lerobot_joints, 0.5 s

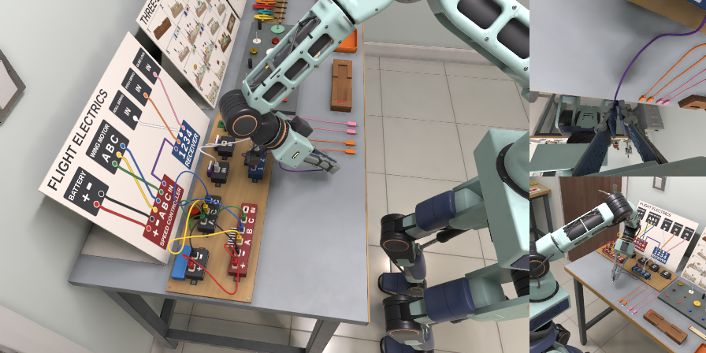R joints 25 61 40 87 -39 93 -3, 406 -56 73, -66 -22 -72, 46 -87 -15, 7. Torso joints 357. Base. Camera 478 473 764, 8 -57 -82, -99 -13 -1
{"j1.pos": 25.4, "j2.pos": 61.3, "j3.pos": 40.1, "j4.pos": 86.8, "j5.pos": -38.6, "j6.pos": 93.1, "j7.pos": -2.9, "grip.pos": 5, "t1.pos": 357.3, "forward.pos": 0.0, "left.pos": 0.0, "turn_left.pos": 0.0}

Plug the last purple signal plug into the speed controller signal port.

{"j1.pos": 31.8, "j2.pos": 55.4, "j3.pos": 48.9, "j4.pos": 90.9, "j5.pos": -39.0, "j6.pos": 84.1, "j7.pos": -16.6, "grip.pos": 0, "t1.pos": 357.3, "forward.pos": 0.1, "left.pos": 0.0, "turn_left.pos": 0.0}
